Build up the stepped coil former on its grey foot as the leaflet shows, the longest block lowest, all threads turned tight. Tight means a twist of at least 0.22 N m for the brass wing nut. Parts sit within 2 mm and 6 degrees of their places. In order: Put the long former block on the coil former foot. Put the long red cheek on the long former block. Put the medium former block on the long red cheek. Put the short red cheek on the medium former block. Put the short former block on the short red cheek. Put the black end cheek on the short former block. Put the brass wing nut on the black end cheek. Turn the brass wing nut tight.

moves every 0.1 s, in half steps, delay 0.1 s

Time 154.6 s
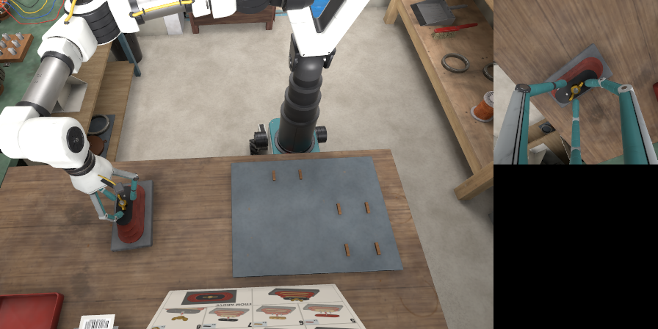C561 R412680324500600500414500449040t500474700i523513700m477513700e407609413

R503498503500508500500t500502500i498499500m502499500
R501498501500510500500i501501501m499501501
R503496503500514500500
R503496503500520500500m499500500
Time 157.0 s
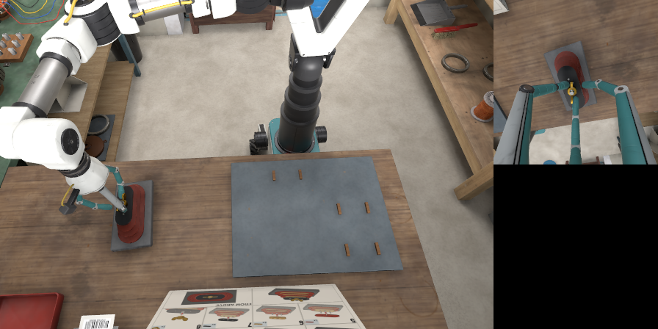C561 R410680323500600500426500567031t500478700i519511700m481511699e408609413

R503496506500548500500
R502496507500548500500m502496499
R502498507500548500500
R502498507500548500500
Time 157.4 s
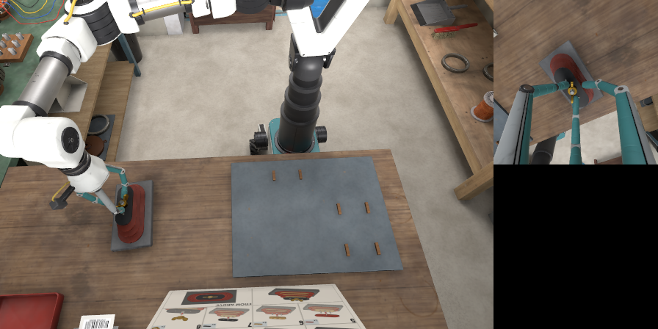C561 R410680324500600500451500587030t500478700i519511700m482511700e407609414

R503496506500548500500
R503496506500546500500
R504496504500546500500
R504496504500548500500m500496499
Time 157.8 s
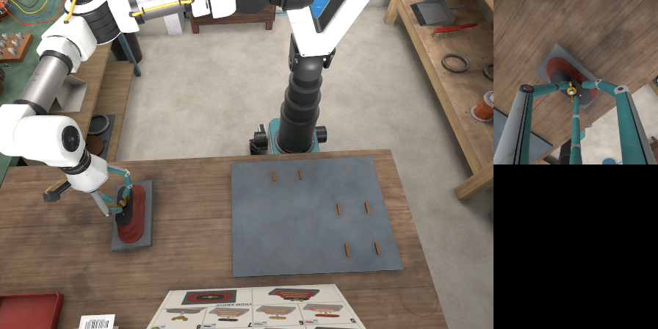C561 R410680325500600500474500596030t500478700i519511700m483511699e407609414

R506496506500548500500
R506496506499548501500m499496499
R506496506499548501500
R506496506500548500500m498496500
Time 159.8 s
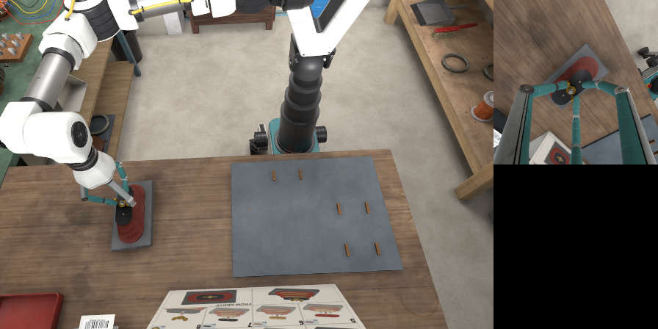C561 R413680326499600500592500540031t500477700i519511700m483511699e407608416

R507496501500550500500
R507496501501550499500m492495501
R507496501501550499500t500507498m491494501
R506496503500548500500t500508498m490494501
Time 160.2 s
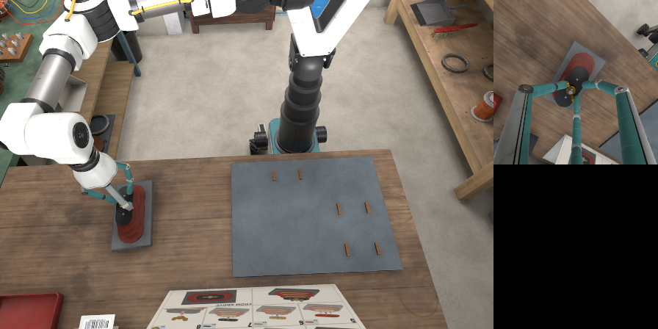C561 R414680326500600500599500513031t500476700i519511700m484512699e407608416

R506496503500548500500
R506496503500546500500t500509498m489494501
R506496503500534500500t500510498m488493501
Rm487492501
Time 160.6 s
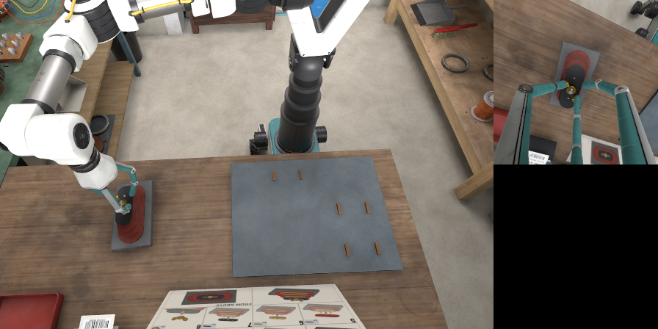C561 R414680326500600500599500486031t500476700i519511700m485513699e407609415

Rt500511497m486492501
Rt500512497m486491501
Rm485491501
Rt500513497m484491501
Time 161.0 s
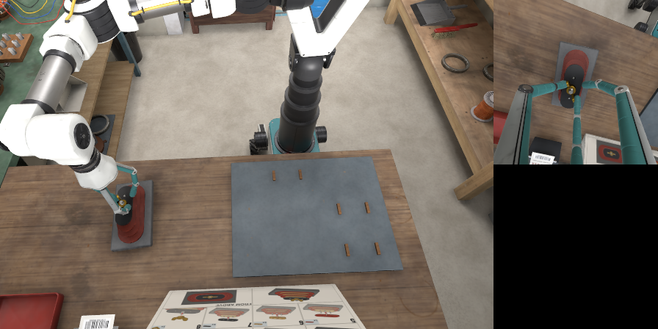C561 R414680325500600500598500482031t500476700i519511700m485513699e407609415

R504496504501510499500m484490501
R504496504501524499500t500514496m483490501
R507496504501536499500t500514496
R507496504500542500500t500515496m482489501
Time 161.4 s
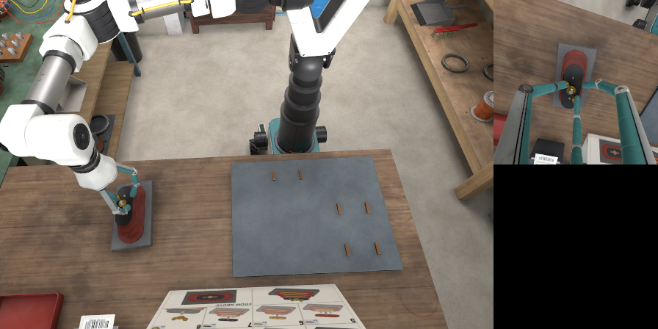C561 R414680325500600500597500475031t500476700i519511700m484513699e407609415

R507496504500536500500
R507496504500524500500m481488501
Rt500516496m481487501
Rm480487501
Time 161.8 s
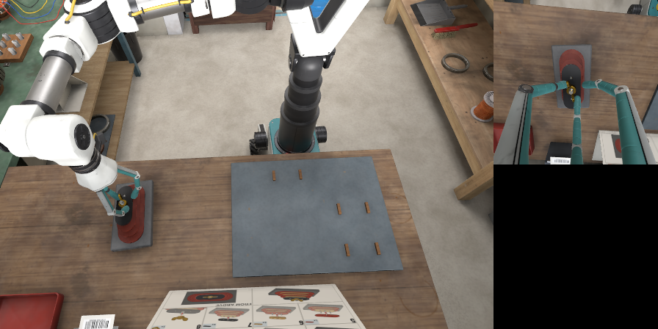C561 R414680325500600500591500459031t500476700i519511700m484513699e407609415

Rt500517496m480486501
Rt500517495m479486501
R506496506501502499500t500514496i503501500m476487501
R504496507501492499500t500508496i507504500m469490500
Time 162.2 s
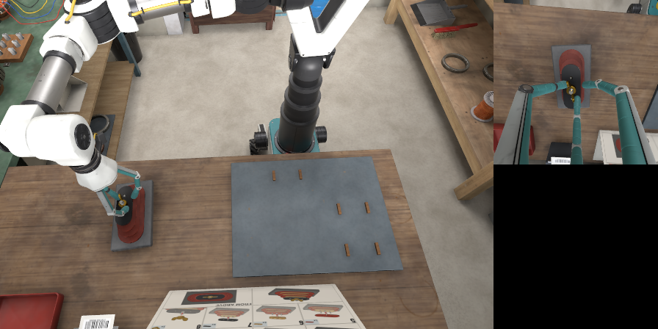C561 R414680325499600500591500459032t500476700i519511700m484513699e407609415

R504496507501480499500t500501496i512507499m462494499
R502496507500470500500t500493497i514508500m455499498
R499494507500466500500t500486499i514508500m451504497
R499496507500464500500t500484500m492510499
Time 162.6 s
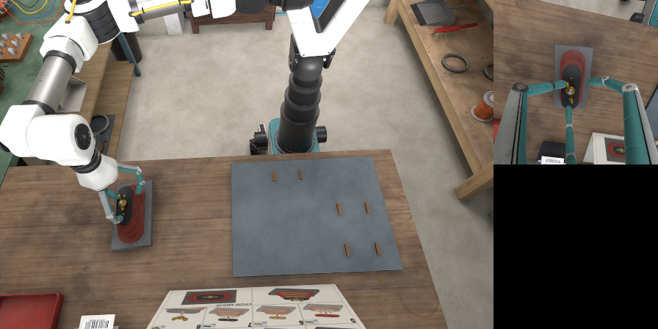C561 R415680326500600500596500472070t500470697i533519700m444509698e407609415

R500496503500466500500t500487502m515507502
R500484503500476500500t500493502m521504502
R501468501m515505501
R503448506493496504500
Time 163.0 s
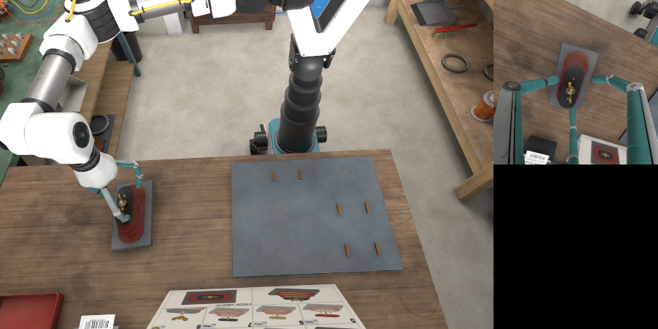C561 R414679326500600501599500489082t500454699i540523700m455520699e407609415

R506436508487498510500
R512422514478500517500
R516414521471500522500
R522414527468500525500
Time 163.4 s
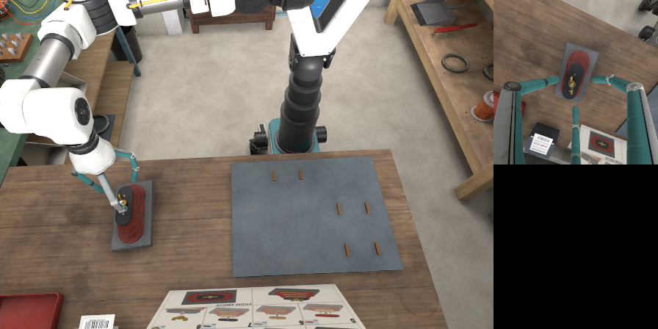C561 R415668327493599492599506490080t500454699i540523700m459524699e406607419

R523418531468500525500
R526430531468500525500e492496568
R523442528468500525500e494500567
R519460524471500522500e497504558
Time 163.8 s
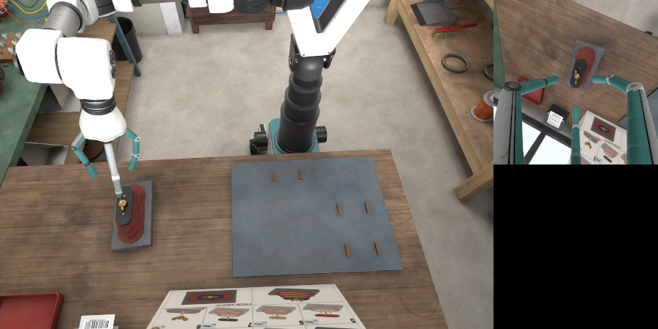C561 R417654330479594472597519488080t500454699i540523700m459524699e404604431

R514474517475500517500
R509488511483500512500
R506494506489500509500
hold
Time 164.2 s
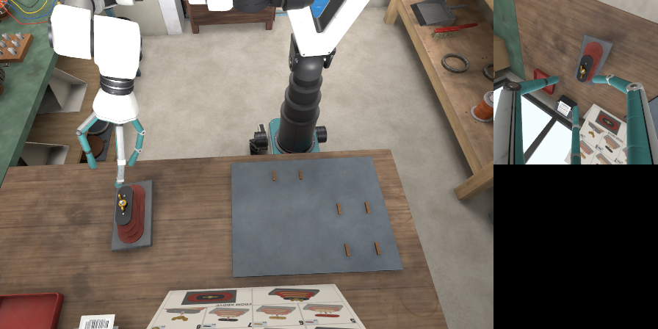C561 R418650332469586460595527484080t500454699i540523700m459524699e404604440

hold
hold
hold
hold
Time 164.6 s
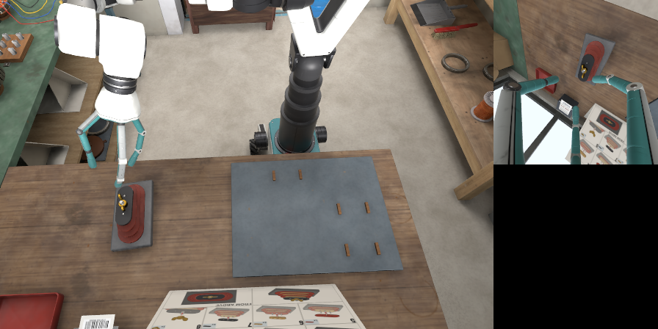C561 R418650332468585458595528484080t500454699i540523700m459524699e404605441

hold
hold
hold
hold
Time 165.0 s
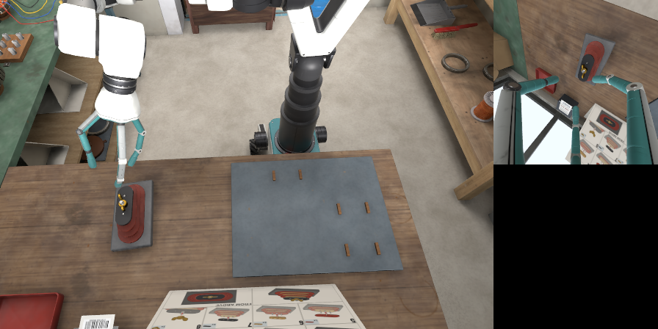C561 R418650332468585458595528484080t500454699i540523700m459524699e404604441

hold
hold
hold
hold
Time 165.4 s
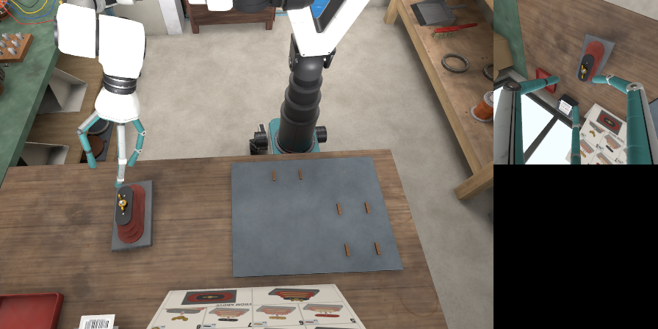C561 R418650332468585458595528484080t500454699i540523700m459524699e404604441

done
